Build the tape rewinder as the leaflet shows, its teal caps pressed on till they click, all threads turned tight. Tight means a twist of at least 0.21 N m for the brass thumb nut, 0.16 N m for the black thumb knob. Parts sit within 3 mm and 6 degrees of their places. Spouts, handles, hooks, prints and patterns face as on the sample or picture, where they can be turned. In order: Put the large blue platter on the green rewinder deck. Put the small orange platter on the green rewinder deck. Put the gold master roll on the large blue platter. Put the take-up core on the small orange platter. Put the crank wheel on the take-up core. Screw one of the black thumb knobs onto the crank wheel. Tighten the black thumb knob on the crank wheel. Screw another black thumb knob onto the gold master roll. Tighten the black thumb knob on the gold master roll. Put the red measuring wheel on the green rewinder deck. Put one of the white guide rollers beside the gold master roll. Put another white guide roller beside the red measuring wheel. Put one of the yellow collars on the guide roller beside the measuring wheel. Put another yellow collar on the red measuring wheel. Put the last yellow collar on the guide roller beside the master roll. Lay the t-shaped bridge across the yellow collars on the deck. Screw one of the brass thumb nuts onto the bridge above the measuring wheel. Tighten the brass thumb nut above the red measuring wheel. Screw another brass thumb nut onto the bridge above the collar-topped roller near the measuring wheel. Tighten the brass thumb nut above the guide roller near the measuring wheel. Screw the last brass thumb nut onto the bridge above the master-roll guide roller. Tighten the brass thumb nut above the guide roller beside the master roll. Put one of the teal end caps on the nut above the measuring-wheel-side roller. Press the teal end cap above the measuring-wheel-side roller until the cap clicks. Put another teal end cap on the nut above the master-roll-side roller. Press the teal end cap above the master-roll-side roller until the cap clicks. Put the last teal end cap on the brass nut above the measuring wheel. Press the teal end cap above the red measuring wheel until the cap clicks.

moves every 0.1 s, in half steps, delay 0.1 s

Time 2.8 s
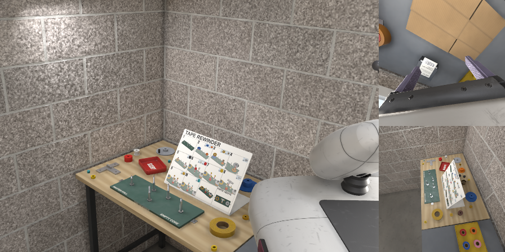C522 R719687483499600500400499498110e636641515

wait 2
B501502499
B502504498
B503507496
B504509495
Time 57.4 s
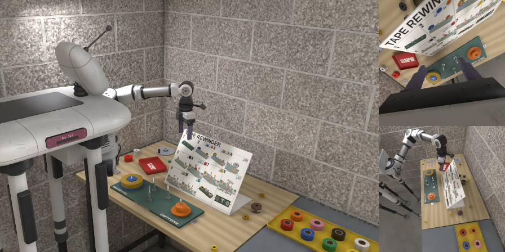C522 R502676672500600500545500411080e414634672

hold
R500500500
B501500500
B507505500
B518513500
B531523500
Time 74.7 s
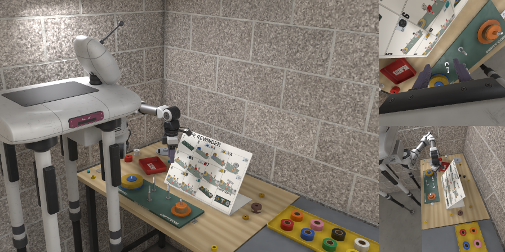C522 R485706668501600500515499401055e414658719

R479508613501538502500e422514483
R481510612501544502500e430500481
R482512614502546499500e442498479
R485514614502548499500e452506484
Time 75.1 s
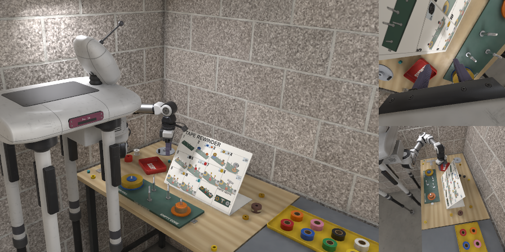C522 R481707694500600500484500401055e394662715

R485516614502550499500e468526491
R489518613501552502500
R489520613501552502500
R491522611503552500500
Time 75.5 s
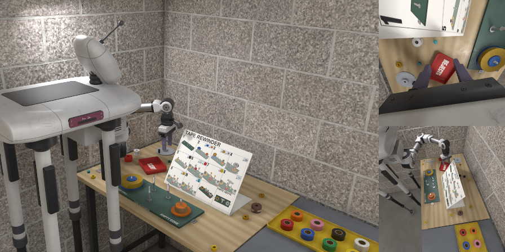C522 R478711716500600499452499412055e390667714

R491526611502552499500
R492530610502554499500
R495532610503554500500
R497534609503552500500
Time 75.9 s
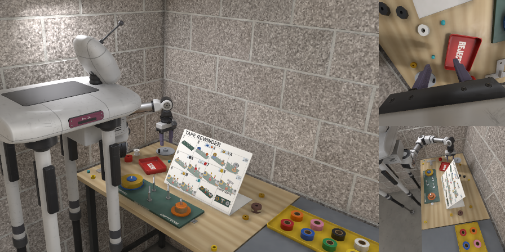C522 R476716736500600499427500432055e390671714

R497536606501552502500
R496542605500550500500
R497546603502548499500
R496552602502546499500
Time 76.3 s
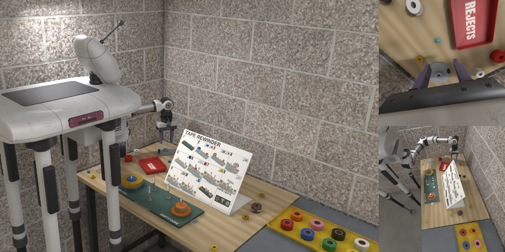C522 R475724760500600499407500464055e396675717

R495556597503544500500
R494558585503538500500
R497554569503530500500
R499540548502520499500
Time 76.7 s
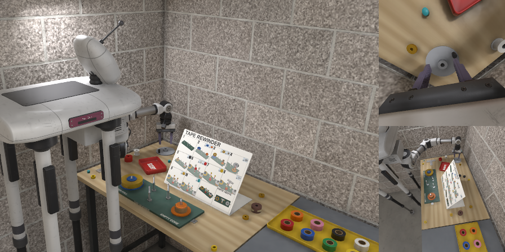C522 R473736777500600499401500490055e404679719

R502524530502514499500
R502512514
hold
R503502500
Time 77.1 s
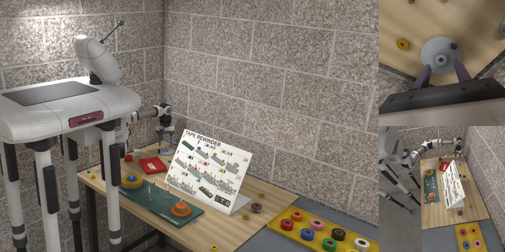C522 R473739781500600500400500496055e407680720

hold
hold
R500500500
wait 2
R500508497
R502518493
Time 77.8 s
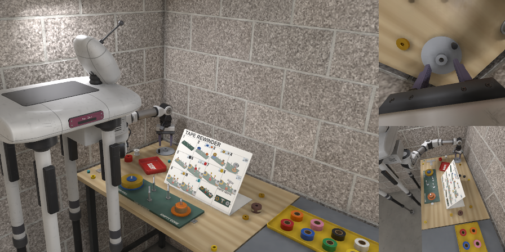C522 R473739781500600500400500496055e407680720

R500530494
R500534497
R500530500
R500522500500500500460
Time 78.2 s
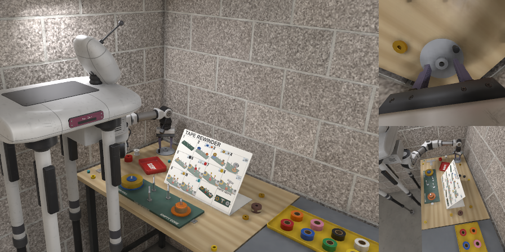C522 R473744780500600500400500496055e407683719

R500512500500500500460
R500506500500500500460
hold
R500500500500500500460
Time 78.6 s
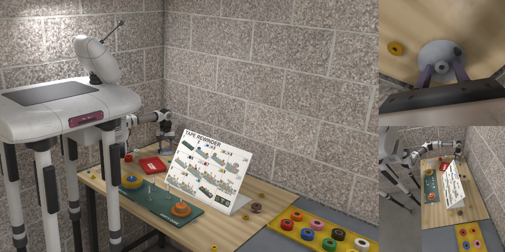C522 R473747780500600500400500496035e407684719

R500500500500500500469
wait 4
R500482500
R500462500
R500436497
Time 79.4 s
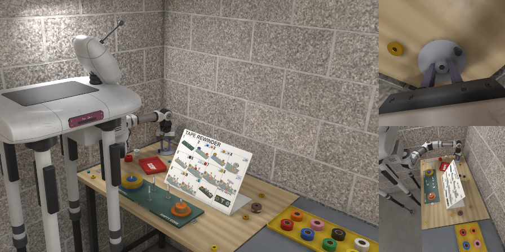C522 R473747780500600500400500496031e407684719

R501424489500494500500e494470502
R501414467500484500500
R500416442500472500500
R496420419500464500500
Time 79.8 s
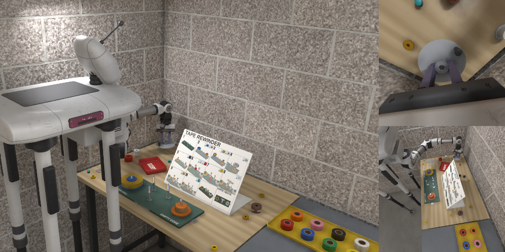C522 R473732778500600500400500491031e405678719

R494432405497458500500
R493442397497454500500
R492452393497452500500
R492458387498450501500e453470480
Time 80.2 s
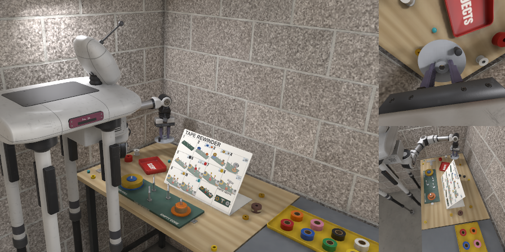C522 R472718760500600501407501464031e394672716

R494464386497450500500e456452477
R497468384497448500500
R498472382499446498500
R503478381499446498500
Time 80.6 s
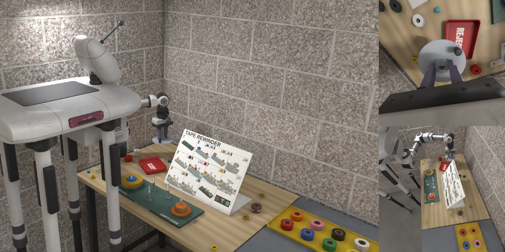C522 R471710735500600500427500431031e384662711

R507480383497446500500
R511482382497446500500
R514486382497448500500
R518490381499450498500
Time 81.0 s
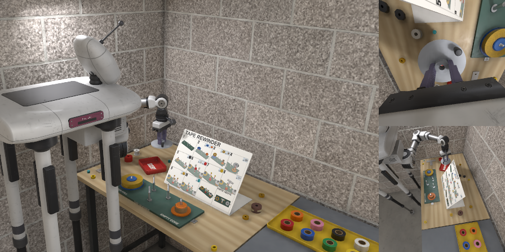C522 R472706712500600501457501410031e383656709

R524492381499450498500
R530494382497452500500e547472515
R532496382497452500500
R537500383497456500500
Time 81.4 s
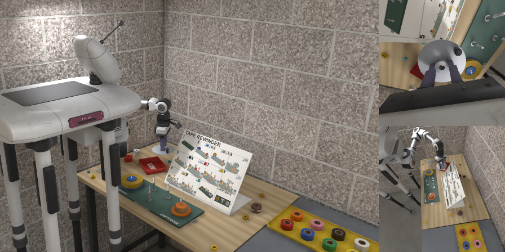C522 R475705691500600501486501401031e388650710

R538502385499460498500e588460516
R539506384499470498500e605474520
R541508385497478500500e623500526
R542512387e638502518
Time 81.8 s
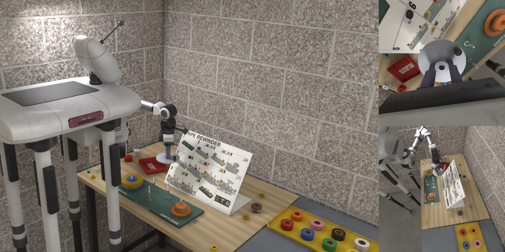C522 R482705668500600501513501401031e405643713

R545516387e651516512
R543520388e653506497
R540524388e652500479
R537528391e654514467
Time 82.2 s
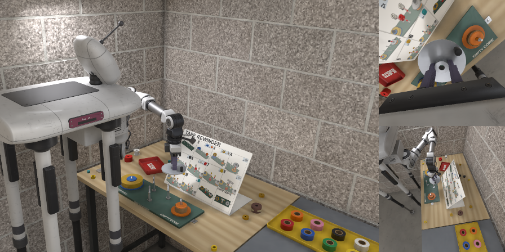C522 R492709644500600500517500402031e442644714

R534532393e648520456
R529536403e627512451
R523536417e603500445
R514530443e568502459
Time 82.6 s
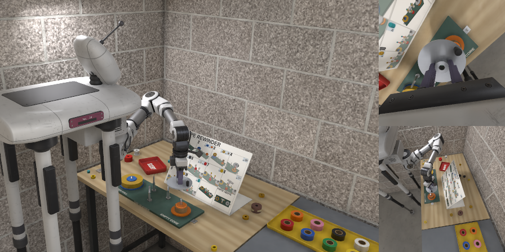C522 R498715625500600500517500402031e463646708

R508520467e540504476
R505510485
R501502492
R500500497500498500500
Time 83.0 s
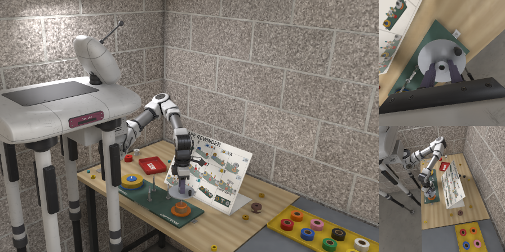C522 R500719617500600500517500402031e474646702

hold
hold
hold
hold
R498516501
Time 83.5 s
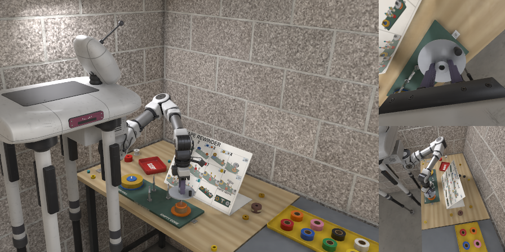C522 R500719616500600500518500402031e474646701

R498534501
R500548500
R500548500
R500544500
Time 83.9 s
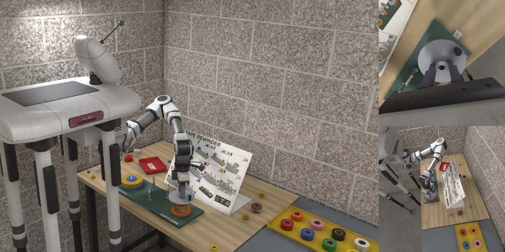C522 R500727616500600500518500402031e476649701

R500536500
R500530500
R500524500
R500514500
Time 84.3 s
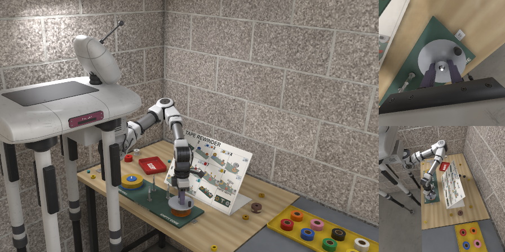C522 R500733617500600500518500402031e477652701

hold
hold
R500502500500500500514
hold
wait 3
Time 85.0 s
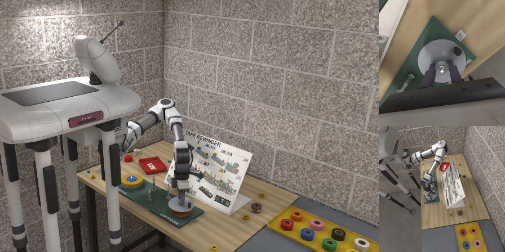C522 R500734616500600500518500402036e478652701

hold
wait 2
R501482502
R501460504500498500500
R502430509
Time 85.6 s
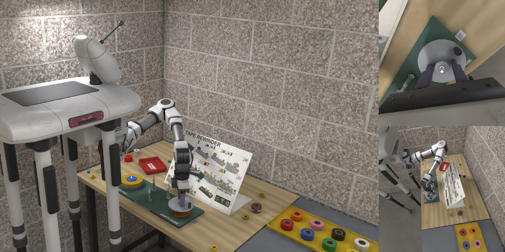C522 R500734616500600500518500402045e478652701

R503406516500496500511
R508392525500496500500e449460518
R510388533500496500500e454490524
R512388538500496500500e463510524
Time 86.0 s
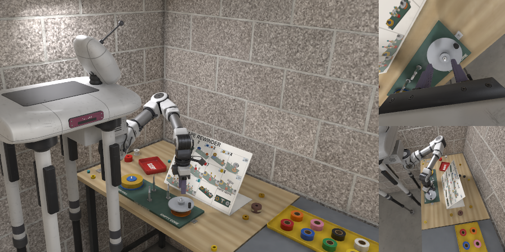C522 R501717619501600500520500402045e470644703

R511390540498494501500e465500517
R511390543500494503500e462480512
R514392546501494502500e463470506
R517404559e460478509
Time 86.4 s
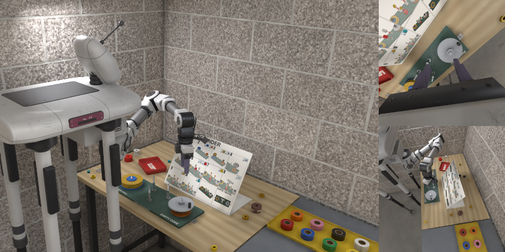C522 R503692628500600500524500403056e460642708

R522420574500494500500e452484512
R528446593500494500500e443492517
R534472606500492500500
R535492613
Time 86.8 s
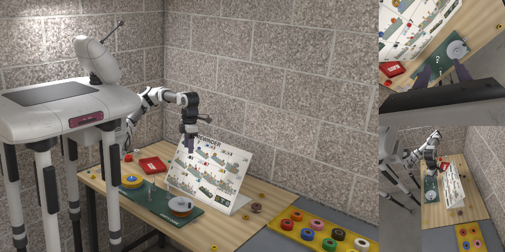C522 R508678644500600500528500404056e450641711

R534500616500494500500
R533500614503494500500
R535500613503494500500e468504509
R535500613502494499500
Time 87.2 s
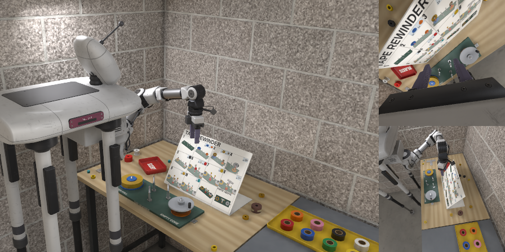C522 R514677664500600499532499405056e444645714

R535500613502494499500
R535502613502494499500e483486499
R535502613502494499500e490478495
R535502613502492499500
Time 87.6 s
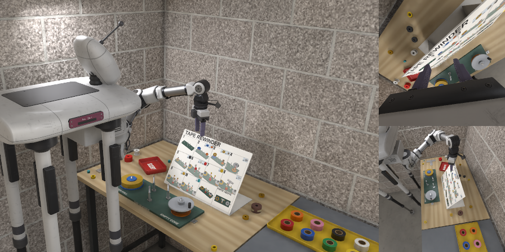C522 R521677686500600499535500406056e440645715

R535510610
R534532603502494499500
R528558590502494499500
R521584567501492502500
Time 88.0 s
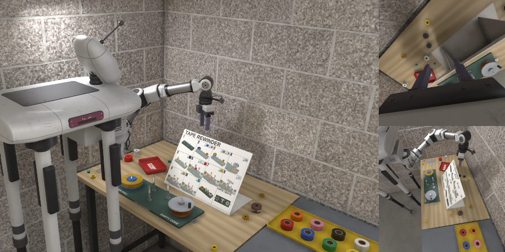C522 R527679708500600499539499408056e441645715

R517602547501494502500
R513612534502494499500
R511616531502494499500
R509614529
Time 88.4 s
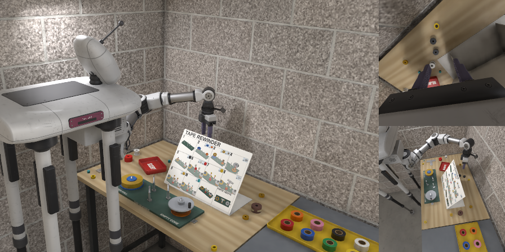C522 R531698719500600500543500410056e442654717

R511614531500496500500
R511614531502496499500
R508612530502496499500
R508602527502496499500
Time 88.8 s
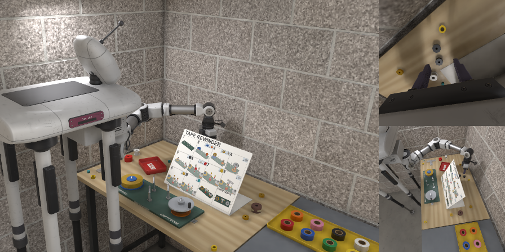C522 R533721725500600500546500411056e443666719

R508588525500496500500
R506562516
R504538510
R501516504
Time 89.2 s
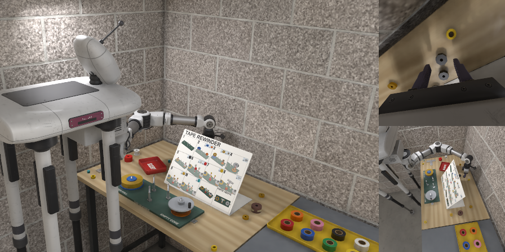C522 R534740730500600500548500412056e445675719

R500508503
hold
R500502500
hold
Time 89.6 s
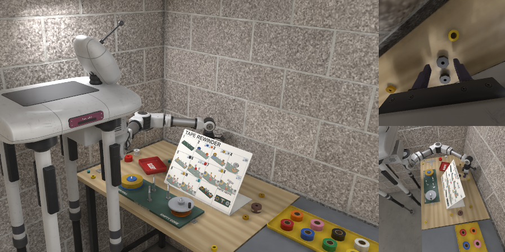C522 R534742731500600500548500412056e445676719

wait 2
R500506497
R499514496
R499524496
R499526498
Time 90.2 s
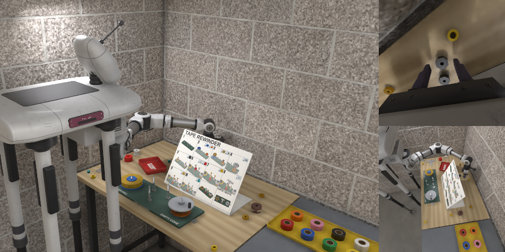C522 R534744730500600500548500412056e445677719

R500522500e502520499
R500516500500500500460
R500510500500500500460
R500506500500500500460
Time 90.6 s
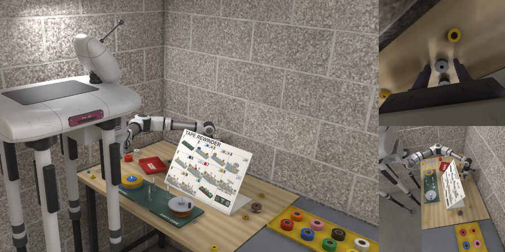C522 R534748730500600500548500412056e445680719

hold
R502500499500500500460
R500500500500500500463
R500500500
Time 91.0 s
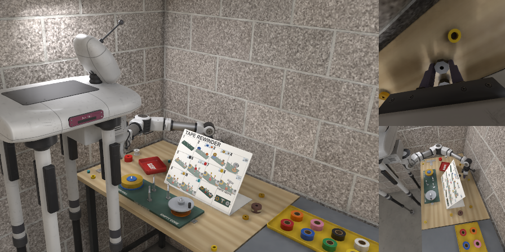C522 R534748730500600500548500412032e445680719

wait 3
R500482497500498500500
R499460496500496500500
R496428490500494500500
R494404484500490500500
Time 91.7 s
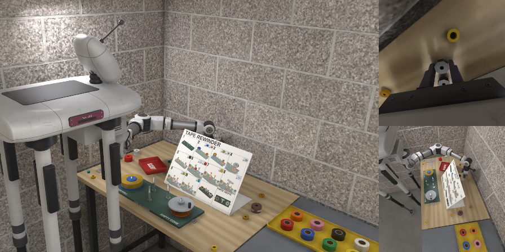C522 R534743729500600500550500413032e445676719

R492388475500488500500
R492384473500488500500
R492384470500486500500
R492384470498486501500
